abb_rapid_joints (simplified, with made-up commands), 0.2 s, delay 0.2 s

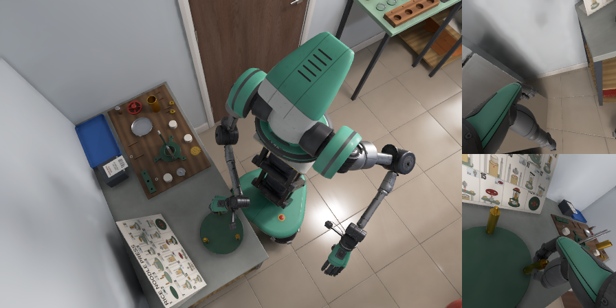R joints 19 11 -54 93 -15 -108 105, 390 -77 83, 0 -1 -100, 51 -86 1, 13, tips 13 34 124, 24 60 124, 6 64 124, -10 43 56, -22 42 51. L joints -61 34 34 126 41 -41 10, 234 442 119, -1 0 -100, -98 -17 1, 96, tips 15 12 123, 21 -106 124, 4 -106 125, -13 -107 122, -28 -104 102. Torso joints 440. Base. Camera 557 248 1609, -26 -29 -92, -65 76 -5
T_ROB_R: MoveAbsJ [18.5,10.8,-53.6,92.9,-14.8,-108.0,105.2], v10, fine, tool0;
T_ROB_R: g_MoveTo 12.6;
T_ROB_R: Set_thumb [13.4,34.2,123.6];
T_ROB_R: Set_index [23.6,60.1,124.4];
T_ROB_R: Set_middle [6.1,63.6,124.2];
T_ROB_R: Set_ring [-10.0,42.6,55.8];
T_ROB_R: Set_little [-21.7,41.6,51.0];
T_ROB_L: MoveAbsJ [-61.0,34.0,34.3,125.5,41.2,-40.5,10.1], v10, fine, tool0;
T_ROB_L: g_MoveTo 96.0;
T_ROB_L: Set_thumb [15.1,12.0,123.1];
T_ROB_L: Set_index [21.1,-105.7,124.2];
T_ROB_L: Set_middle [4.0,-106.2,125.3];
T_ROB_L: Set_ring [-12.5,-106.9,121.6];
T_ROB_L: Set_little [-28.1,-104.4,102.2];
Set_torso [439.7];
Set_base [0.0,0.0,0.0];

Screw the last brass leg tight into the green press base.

T_ROB_R: MoveAbsJ [18.7,11.0,-53.7,92.6,-14.8,-107.9,104.8], v20, fine, tool0;
T_ROB_R: g_MoveTo 0.0;
T_ROB_R: Set_thumb [14.5,37.7,122.7];
T_ROB_R: Set_index [23.4,59.5,124.4];
T_ROB_R: Set_middle [6.1,63.5,124.2];
T_ROB_R: Set_ring [-10.1,42.7,55.5];
T_ROB_R: Set_little [-21.0,40.8,51.6];
T_ROB_L: MoveAbsJ [-60.9,34.0,34.2,125.7,41.0,-40.8,10.3], v10, fine, tool0;
